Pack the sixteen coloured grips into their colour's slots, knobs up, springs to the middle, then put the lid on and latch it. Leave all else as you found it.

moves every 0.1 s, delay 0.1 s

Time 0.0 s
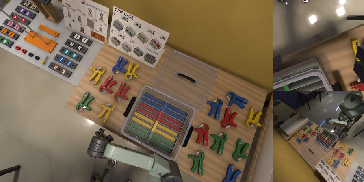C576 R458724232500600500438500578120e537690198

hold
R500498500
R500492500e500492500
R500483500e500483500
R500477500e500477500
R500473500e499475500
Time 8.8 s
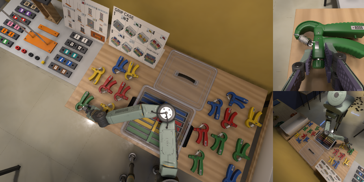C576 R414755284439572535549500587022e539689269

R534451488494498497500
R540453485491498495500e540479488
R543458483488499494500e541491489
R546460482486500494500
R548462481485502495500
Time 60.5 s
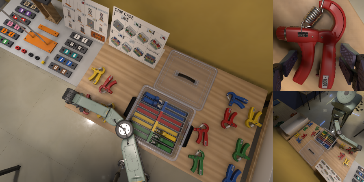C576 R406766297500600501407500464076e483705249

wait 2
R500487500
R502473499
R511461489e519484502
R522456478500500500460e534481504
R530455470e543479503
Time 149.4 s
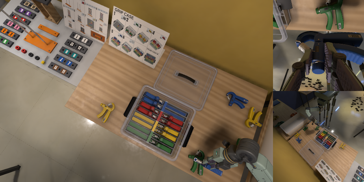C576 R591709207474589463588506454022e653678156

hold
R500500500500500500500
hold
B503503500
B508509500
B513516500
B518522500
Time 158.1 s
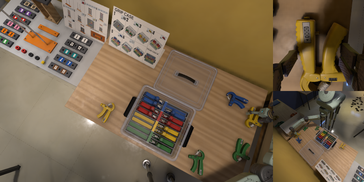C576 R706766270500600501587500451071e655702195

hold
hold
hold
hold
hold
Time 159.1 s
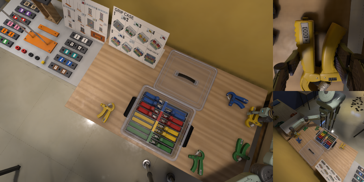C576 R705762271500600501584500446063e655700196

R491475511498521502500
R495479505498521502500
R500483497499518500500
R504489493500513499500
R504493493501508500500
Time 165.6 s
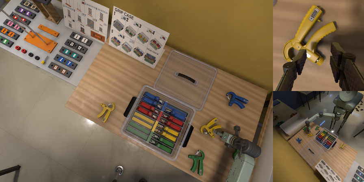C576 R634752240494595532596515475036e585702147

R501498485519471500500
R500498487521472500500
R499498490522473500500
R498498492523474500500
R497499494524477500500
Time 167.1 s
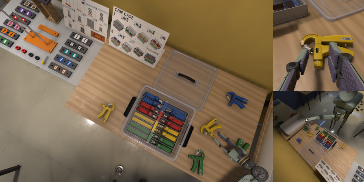C576 R631755234456557569584499555036e583726142

R493525510
R494521509
R497514506
R499507503
hold
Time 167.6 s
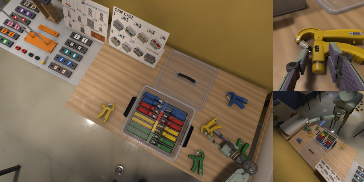C576 R629764238456557569584499555036e582731144

hold
R500500500500500500477
hold
hold
hold
hold
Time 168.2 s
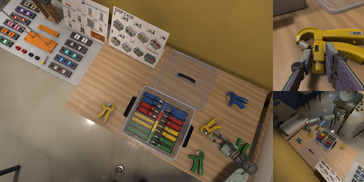C576 R629764238456557569584499555023e582731144

hold
hold
hold
hold
hold
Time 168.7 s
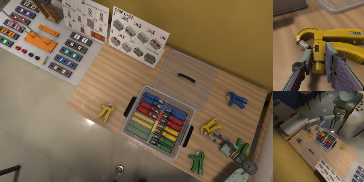C576 R629764238456557569584499555022e582731144

R500488500
R498474500500499498500
R494458501501494492500
R488448503501490485500
R481446505499486479500
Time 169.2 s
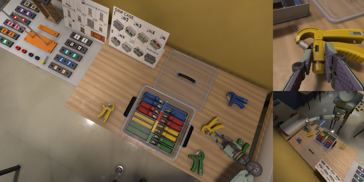C576 R626748239458562566579489561022e584724141

R475447505497483475500
R471452506495482474500
R467454508495480473500
R463460509494478474500
R459464509494477475500
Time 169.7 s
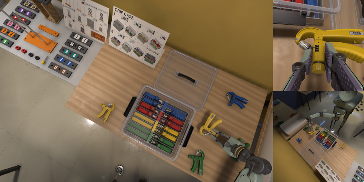C576 R610723242475585547541466585022e585703139

R453468510495476476500
R450473510495476477500
R448480511495476479500
R446484512496476481500
R443489512496476482500
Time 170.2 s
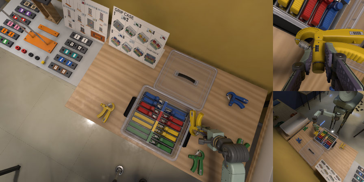C576 R583710248496595531486469594022e584687146

R441494512497476482500
R442499512498477484500
R441501513499477484500
R441504512499479485500
R442507512500480486500
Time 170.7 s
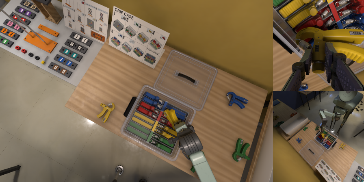C576 R551710255515594530440485579022e580677158

R442510512501480486500
R441512512502480486500
R443514512503480485500e487496540
R449514511505482486500e488506541
R461512508506487489500e489504531
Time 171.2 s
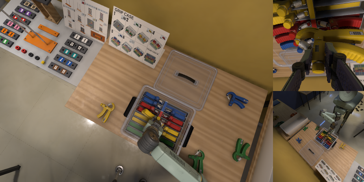C576 R521717261528587541415503553022e573672178

R474509505506492492500
R489504502504496497500
hold
hold
hold
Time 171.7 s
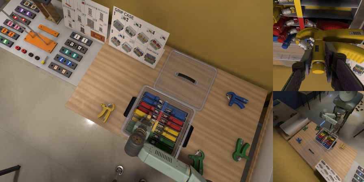C576 R514719262530582548411506546022e571672183

hold
R500512500500501499500
R500526500
R500539500
R500545499
R500543499e504521507
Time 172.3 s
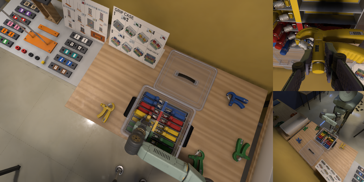C576 R514732262532582548412507547022e571677185

R500537499
R500528499
R500519500
R499510500
R500504500500500500514
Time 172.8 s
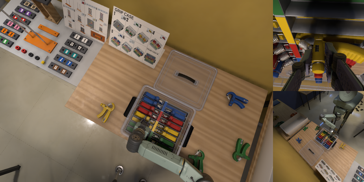C576 R514748262532582548412507547022e572684188

R500500500
hold
hold
hold
hold
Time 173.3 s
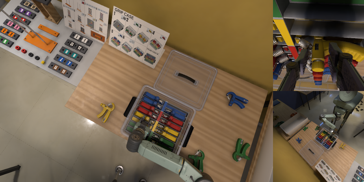C576 R514748262532582548412507547036e572684188

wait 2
R500487500
R499474499499499500500
R494469494491495499500
R487472488481490498500e490483507
R480476482473487499500e485486517
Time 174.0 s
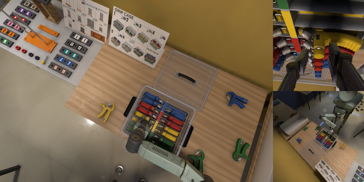C576 R513738260530585542410511541036e570677188

R473481476469486500500e481489524
R469484473468485502500
R466485472467484503500
R462486472467482503500
R459490472469481504500
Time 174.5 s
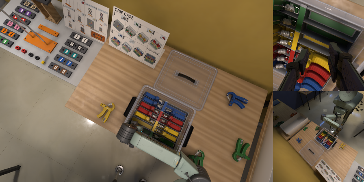C576 R497728247522597497403522504036e558674203

R456495473470480504500e463498535
R453499475471479505500e458501536
R450506479473477505500e453508538
R448514483476476504500e447511537
R447522488480474502500e439512535
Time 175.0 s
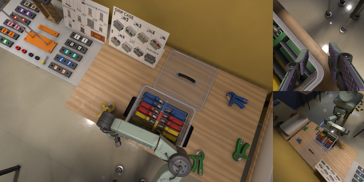C576 R473728234525587457410505457036e534677222

R448529493484474501500e434511530
R453535498489473498500e432518526
R459537501493474496500e432518519
R471530503497479495500e446509509
R483521503500485495500e461502503
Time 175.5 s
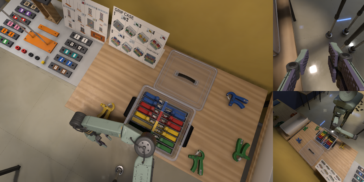C576 R448745232550574455439493421036e499684234

R493510502501492497500e481498500
R498504501
hold
hold
B500501500
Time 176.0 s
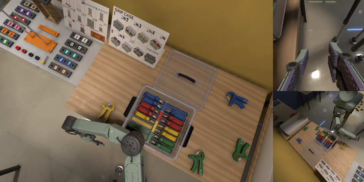C576 R445749233558572461448495415036e494684234

B504505500
B512511500
B522518500
B531525500
B539532500
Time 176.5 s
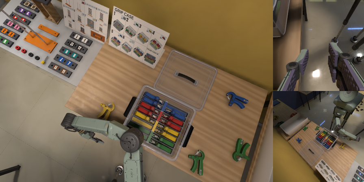C576 R443748238557572461448496415036e493684240

B544536500
B547539500
B547539500
R500499499 B546539500
B543536501
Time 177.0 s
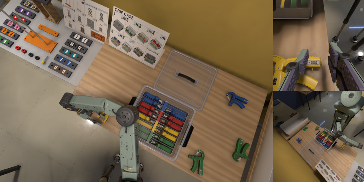C576 R437748268557572461448496415036e487684269

B540533501
B534528500
B526522500
B517514500
B508507500
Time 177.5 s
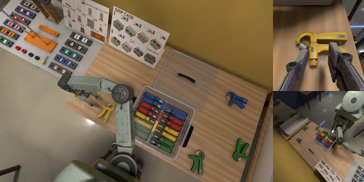C576 R431749294557572461448495415036e480684296

hold
hold
hold
hold
hold
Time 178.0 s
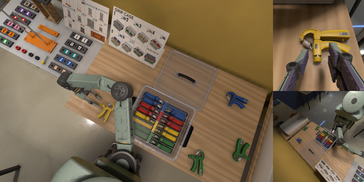C576 R431748295557572461448495415036e480684296

hold
R499502498500501505500
R499503494500502510500
R504494487500503515500
R508485483500503515500
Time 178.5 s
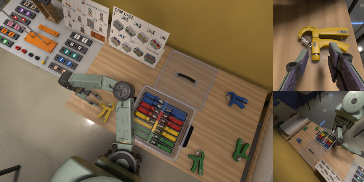C576 R431749294550577460447491416036e488683296

R504491497501499502500
R495505513501495486500
R493512515501495481500e454507505
R499512508501497485500e467504502
R502507502501498493500
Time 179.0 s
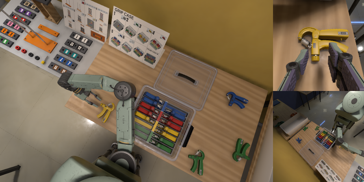C576 R431749295558573463449497414036e480683296

hold
hold
hold
R504510498
R507521496
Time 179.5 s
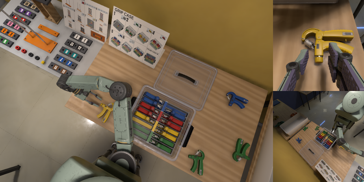C576 R431750295561571465451499413036e479684297

R509527495500500499500e500501500
R509526494e498496499
R507520495e501500500
R505514497
R503507499
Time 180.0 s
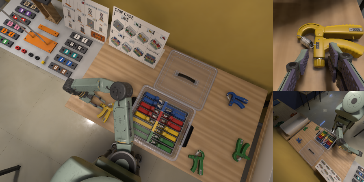C576 R436763292562570465451499413036e480686297

R501502500
hold
R500500500500500500477
hold
hold
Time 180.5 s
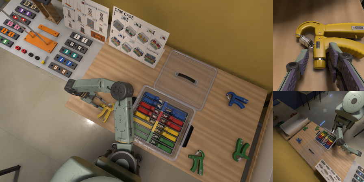C576 R436764292561570464451499413032e480686297

hold
hold
hold
hold
hold
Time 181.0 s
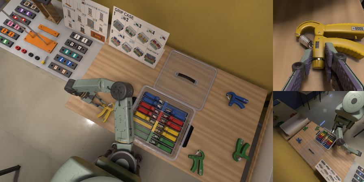C576 R436764292561570464451499413022e480686297

hold
hold
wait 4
R500488500501500503500
R499475501503500506500
R496460506507501514500
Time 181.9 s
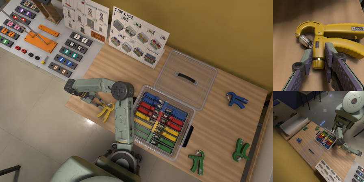C576 R436759292558574466451499413022e483682296

R493452512512502521500e542468486
R492449518518508522500e548474484
R492455521521515518500e543487486
R495460524522521514500e536495488
R500463526523524512500e531495488
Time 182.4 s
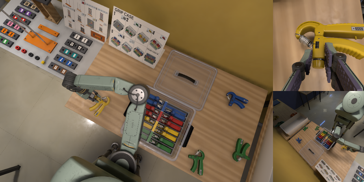C576 R432735302524596489434508426022e505671289

R505467526522525510500e526489486
R510468526522527508500e523492487
R515471527522528506500e521493487
R520474527522528504500e519498490
R524475527522527503500e517494488
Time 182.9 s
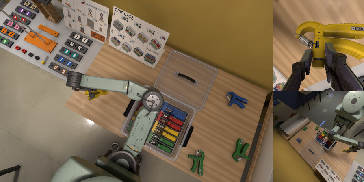C576 R439718316513597522406519473022e518668282

R529477527522527503500e516489485
R532479526522527502500e515495489
R533482525524526501500e512497491
R531488523524524500500
R530492521524523500500
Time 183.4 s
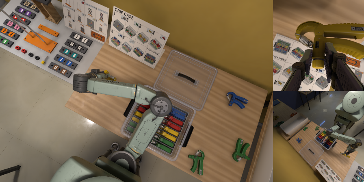C576 R455708330527581552405514528022e525664276

R522498514518516501500
R513505508512510501500
R506505504505505500500
hold
hold
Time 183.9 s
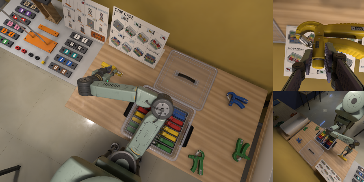C576 R462709335537571560412506546022e526662274

hold
B499499500
B497495500
R500499499501500500500 B494490500
B491485500
R500499499 B489481500
